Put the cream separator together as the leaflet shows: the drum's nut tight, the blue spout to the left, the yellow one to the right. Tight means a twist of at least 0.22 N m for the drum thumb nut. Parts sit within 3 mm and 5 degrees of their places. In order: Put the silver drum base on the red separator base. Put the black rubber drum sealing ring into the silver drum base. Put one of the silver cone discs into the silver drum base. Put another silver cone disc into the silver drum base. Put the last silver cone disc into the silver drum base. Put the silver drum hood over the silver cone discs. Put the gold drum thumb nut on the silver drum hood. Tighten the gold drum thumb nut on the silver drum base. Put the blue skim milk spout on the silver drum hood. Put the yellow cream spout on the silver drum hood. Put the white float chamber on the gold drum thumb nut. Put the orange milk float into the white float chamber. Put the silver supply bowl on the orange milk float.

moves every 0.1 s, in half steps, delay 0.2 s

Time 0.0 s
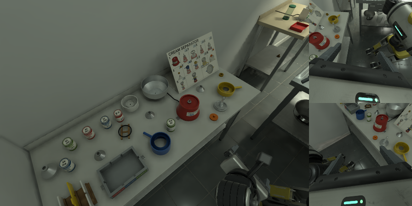C551 R664635364423562488479492597110e748655349 L573633291559562552554518418110e549646208

hold
R485498505500508502500 L496500500500490498500
R461496512498518502500 L488498499498476498500
R442494517498526504500 L480498498498466496500
R434494522497532506500 L480498500500464496500
R429494523497534506500 L480498500500464496500
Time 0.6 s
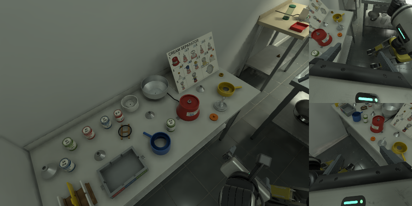C551 R658634365421562495488493599110e748654350 L571633291553562559564517425110e550646205

R429494525497534506500 L480498498500464496500
R429494525497534506500 L480498498500462496500
R429492525497536506500 L480496498500462496500
R431492524499534506500 L480498496500466496500
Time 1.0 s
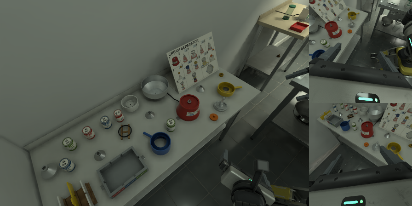C551 R643633371420559514514495599110e744646354 L567632291536560571583514446110e552646197

R435492524499532506500e461444526 L480498496502468496500
R436492522499534508500e459428512 L480498496502466496500
R433492524499534508500e454408494 L480498496502464496500
R433492524499534506500e446392475 L480498494502464496500
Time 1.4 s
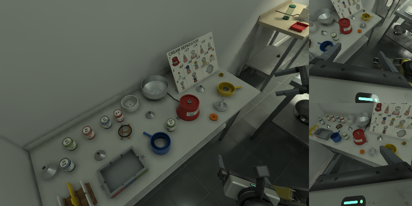C551 R628632376425556534539497592110e736633361 L562632290517558579595512470110e555645191

R434492522501534506500 L478498496502464496500
R440494518501528506500 L478496496502464496500
R454496514501522506500e443446491 L478498494502464496500
R471496511502514504500e459476506 L480498494502464496500
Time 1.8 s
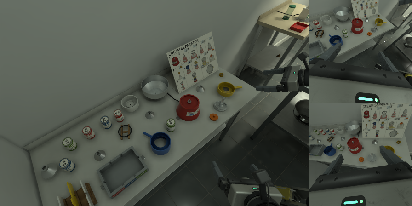C551 R614630381433553552561499579110e724610356 L557631289496557582600509498110e557644187

R487498507502506502500e481492506 L480498494502464496500
L479498492504464498500
L481496492504464498500
L479498492502464496500
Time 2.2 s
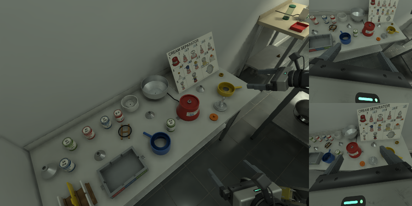C551 R608630383437551558568500573110e715602355 L553631288475556579596506526110e558641185

R500500500 L479498492504464498500
L481498492504464498500e501478510
L481496490504464498500
L481498490504464498500
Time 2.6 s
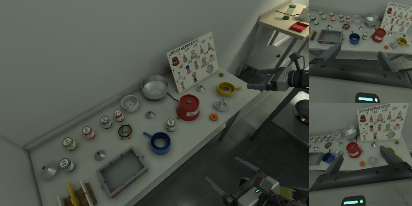C551 R608630383437551558568500574110e715602355 L548630286455554571586504552110e558639186

L481498490504466500500
L483498490504470500500
L489498493502476500500
L492500495502484500500
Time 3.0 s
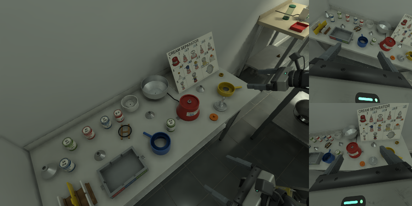C551 R608630383437551558568500574110e715602355 L544630284438552558569501573110e558634190

hold
hold
hold
hold
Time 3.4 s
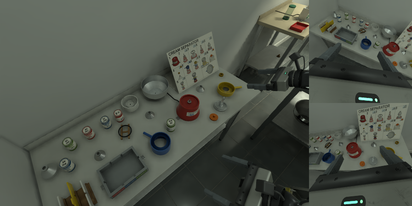C551 R608630383437551558568500574110e715602355 L543630283432551553561500579110e557632192

hold
B501500503
B504500512
B509500525
L498500500 B514500539
R496502500 B518501551
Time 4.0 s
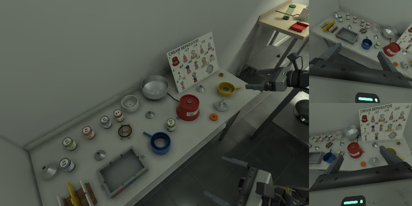C551 R604629382435551557566500575110e713602356 L541629281431551551559500580110e558632191

L498500498 B521501560
B523502567
R498500498 B524502571
B524502571
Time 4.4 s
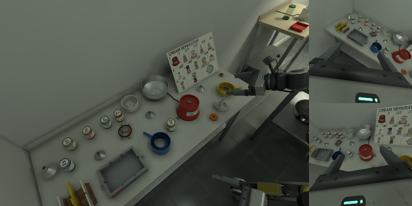C551 R578630375427551545553500585110e692602366 L532629264423551539545500589110e563632180

B523501569
B522501565
B520501557
B516501546
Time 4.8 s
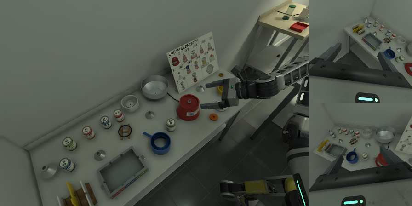C551 R545630358419551528533500594110e658602375 L525630241417551522525500597110e573632165

R502498502 B512501534
B507500522
R502500502 L500500502 B504500508
R504500502 B508500497
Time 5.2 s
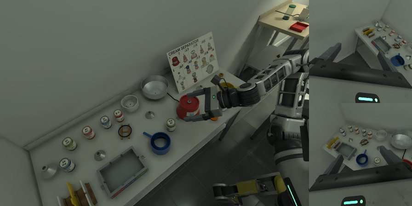C551 R528630345416551518520500598110e635602376 L523630226415551511512500599110e582632156

R502500502 L500500502 B519500489
B533499483
B544499478
B553499475
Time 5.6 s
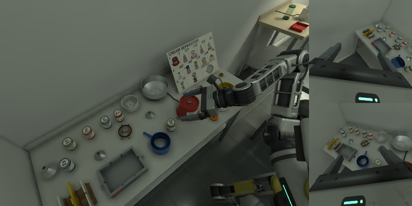C551 R524629347416551519522500598110e631602377 L517629228415551512514500599110e578632156

B559499472
L498500502 B561498471
B560498471
B556499472
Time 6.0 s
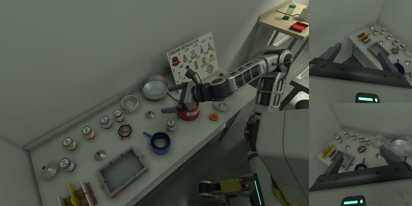C551 R506630358418551525529500596110e617602378 L490630239416551519522500598110e547632163

B550499475
B541499480
B529499486
L504498498500500500500 B516500492
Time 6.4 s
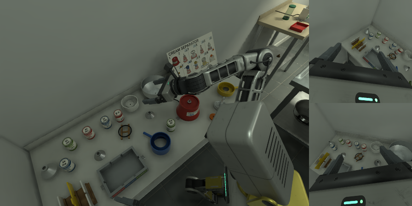C551 R489630370420551532537500593110e601602381 L463630253418551525529500596110e512632173

L504498496 B505500496
B500500492
B499500482
B500500471
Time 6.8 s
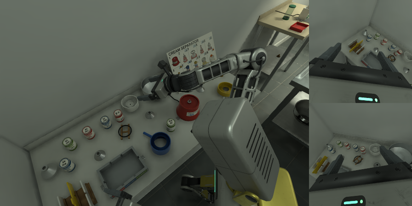C551 R486630374421551534540500592110e596602383 L457629257419551527532500595110e501632177

L500502502 B501500461
R502500502 L500500502 B502500452
B502500445
L500500502 B502500438
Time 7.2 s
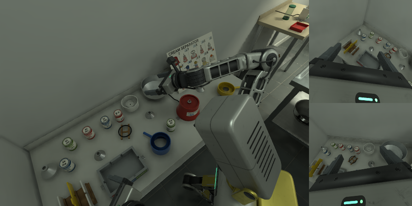C551 R496630382425551542548500587110e605602381 L456630270422551535541500591110e493632184

B502500432
B502500427
R502500500 B501500424
R502500500500502500500 B501500423
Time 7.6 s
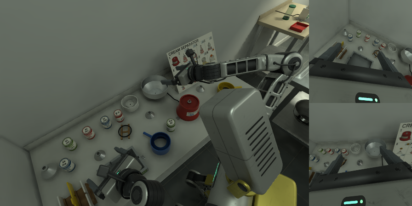C551 R518630397435551556565500576110e623603374 L456630294430551550558500581110e476632202

B502500423
B502500424
L500500502 B502500427
B501500432
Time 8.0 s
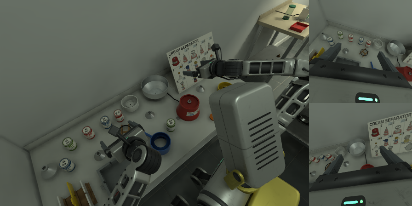C551 R548630408450551570581500558110e644602361 L463630323444551565576500565110e461632228

B501500438
B501500444
R498500500 L498500498 B501500452
B501500461
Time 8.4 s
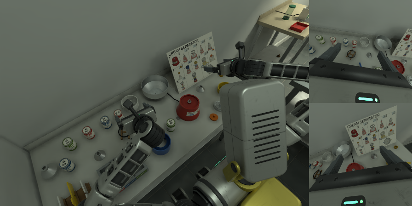C551 R575630411466551579592500540110e660602345 L474629346459551575588500548110e452632254

B501500471
R498500500 B501500481
B500500492
R498500500 L498500498
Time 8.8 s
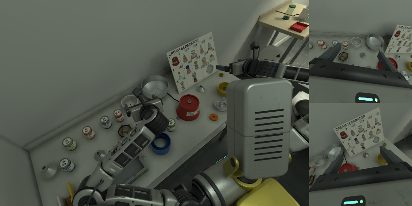C551 R589630411475551582595500530110e667602334 L482629357467551579592500538110e450632270

hold
R500500500500498500500
hold
R500500500
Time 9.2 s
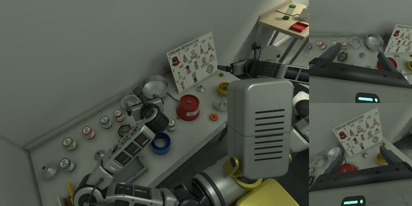C551 R589630411475551582596500529110e668602333 L482629357468551580593500537110e450632272

hold
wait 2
R508524499498490500460 L490522503500496500496
R514552497496480498460 L477546506498490500500
R520574498494474497464 L471568509496486498500
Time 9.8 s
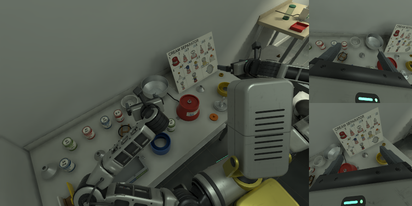C551 R589630411474551582595500530110e668602333 L482629357468551580593500537110e450632272

R524586496492470497500 L463582509496482498500
R524586496492468497500 L463582509496482500500
R520582496494470495500e542592504 L465576509496484500500
R519582494495468493500e525536472 L463580509498482498500
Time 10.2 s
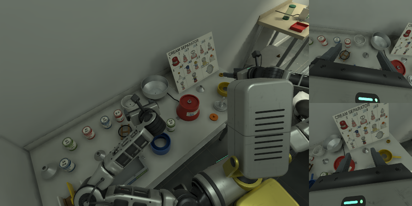C551 R594645410460555574588500547059e680620338 L476644359461553575588500547106e448638271

R523588492495468493500e516508459 L459586508498480498500
R527586494494470495500 L459590508496480498500
R524578496494474495500 L459590510496480498500e497528508
R522568498497480494500 L459590510496482498500e499528510
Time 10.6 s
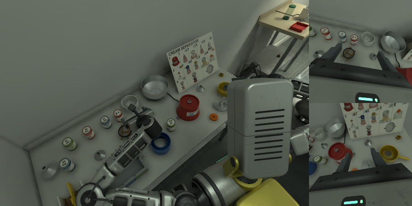C551 R598663409446559559574500568059e687632334 L467662361451555568581500559106e447645271

R520564498498488496500 L459590508496482498500e499526510
R516560500498496498500 L461586508498482498500
R512550503 L465578507498482498500
R506534503 L471566505498486498500
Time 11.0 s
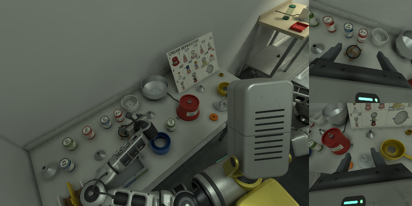C551 R603679408439562549562500578059e689635332 L458682363443558558571500570106e446652273

L478550504498490498500
L486530503498494498500
R500500500
L500502500500498500500
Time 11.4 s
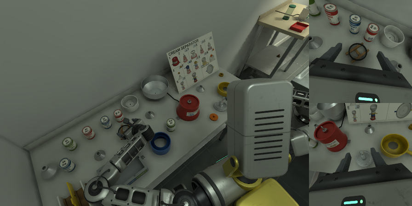C551 R605686408439563549562500578059e688635333 L452696364438560551564500577106e447657276

hold
hold
hold
hold
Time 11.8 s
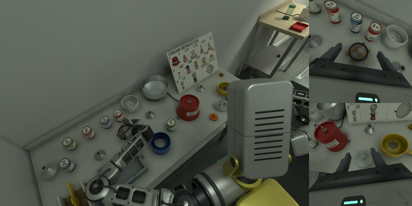C551 R605686408439563549562500578059e688635333 L451698364437560549562500579106e447658277

R493522505
R485542511
R481552514
R483552514
R485544513
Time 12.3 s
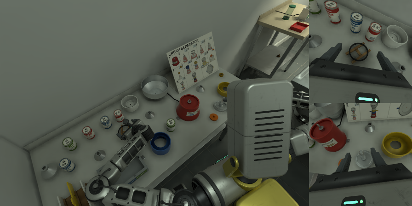C551 R602693410439563548562500578059e688637336 L451698365437560549562500579106e447658277

R489532509
R496516504
hold
hold
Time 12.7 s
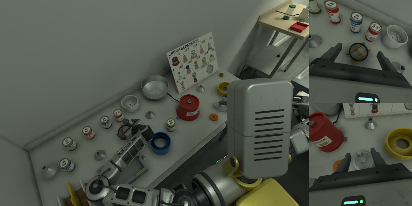C551 R599701412439563548562500578059e687643343 L451698365437560549562500578106e447658277

R500498500500500500460
R500500500500500500460
R500500500500500500460
R500500500500500500470
hold
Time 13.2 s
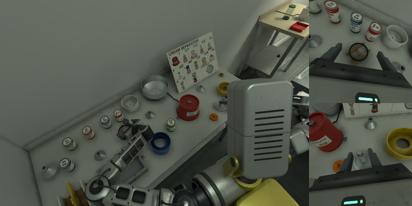C551 R599701412439563549562500578030e687643344 L451698364437560549562500579106e447658277

hold
R500496500
R500476502
R496450504500502500500
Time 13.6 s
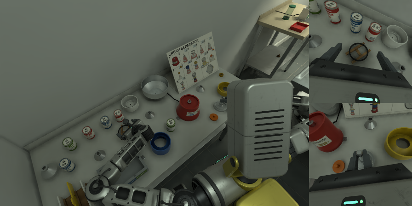C551 R600701412439563549562500578015e687643344 L451698364437560549562500579106e447658277

R485428505500506500500
R473416509500510500500
R454422518500512500500
R437434524502512502500
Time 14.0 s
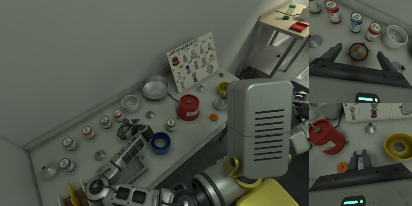C551 R598692413441563549564500577015e687643343 L451698364437560549562500579106e447658277

R427446527502512502500e434616604
R422454523500512502500e410604606
R416458512500512500500e394572598
R414460500500512500500
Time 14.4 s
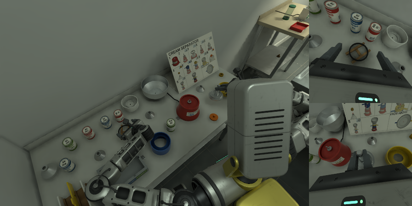C551 R586677418445564555571500571015e679662359 L451698365437560549562500579106e447658277

R413458484502512500500
R416460470502512500500
R421462460500510502500
R426468455
